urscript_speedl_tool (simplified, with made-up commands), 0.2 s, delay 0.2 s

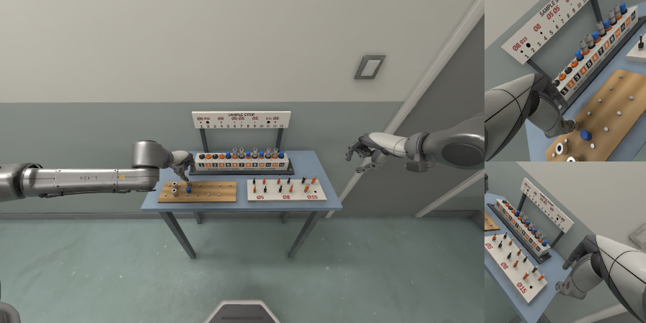R 357 363 373, -7 98 19, -34 -21 92, 17, tips 15 28 134, 17 73 135, 7 47 80, -11 44 72. L -224 513 462, 1 100 4, -30 4 -95, 17, tips 15 -27 134, 16 -74 136, 7 -46 80, -11 -43 71. Base. Head 0 43. Camera 594, 0 69 72, 100 0 0

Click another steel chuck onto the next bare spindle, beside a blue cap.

right: speedl(in_tool([0.000, 0.000, 0.000, 0.00, 0.00, 0.00]), a=5)
right: rq_move(213)
right: set_thumb([0.000, 0.000, 0.000])
right: set_index([0.000, 0.000, 0.000])
right: set_middle([0.000, 0.000, 0.000])
right: set_ring([0.000, 0.000, 0.000])
left: speedl(in_tool([-0.052, 0.101, 0.018, -0.01, 0.00, 0.16]), a=5)
left: rq_move(213)
left: set_thumb([0.000, 0.000, 0.000])
left: set_index([0.000, 0.000, 0.000])
left: set_middle([0.000, 0.000, 0.000])
left: set_ring([0.000, 0.000, 0.000])
set_base([0.000, 0.000, 0.00])
set_head([0.00, 0.00])
